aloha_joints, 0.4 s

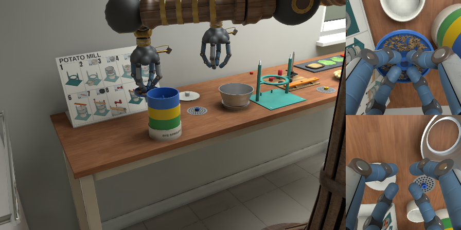R joints 40 78 -90 107 79 -93 -50, 650 -123 184, 0 1 -100, -45 89 1, 34, tips 0 -27 179, 27 0 179, 0 27 179, -27 0 179. L joints 48 89 -101 97 87 -79 73, 713 262 163, 1 0 -100, -92 -39 -1, 20, tips 0 21 179, 18 0 179, -1 -19 179, -21 0 179. Torso joints 441. Base. Camera -348 1081 642, 67 -61 -42, -69 -73 -4
[0.833, 1.546, -1.754, 1.697, 1.511, -1.387, 1.275, 0.10, 0.000, 0.021, 0.179, 0.018, 0.000, 0.179, -0.001, -0.019, 0.179, -0.021, 0.000, 0.179, 0.692, 1.368, -1.569, 1.864, 1.378, -1.625, -0.871, 0.17, 0.000, -0.027, 0.179, 0.027, 0.000, 0.179, 0.000, 0.027, 0.179, -0.027, 0.000, 0.179, 0.441, 0.000, 0.000, 0.000]

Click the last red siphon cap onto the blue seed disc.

[0.850, 1.638, -1.664, 1.859, 1.603, -1.462, 1.406, 0.03, 0.000, 0.009, 0.173, 0.001, 0.001, 0.169, 0.000, -0.003, 0.170, -0.001, -0.001, 0.168, 0.847, 1.368, -1.595, 1.835, 1.368, -1.599, -1.049, 0.17, 0.000, -0.027, 0.179, 0.028, 0.000, 0.179, 0.000, 0.027, 0.179, -0.027, 0.000, 0.179, 0.441, 0.000, 0.000, 0.000]
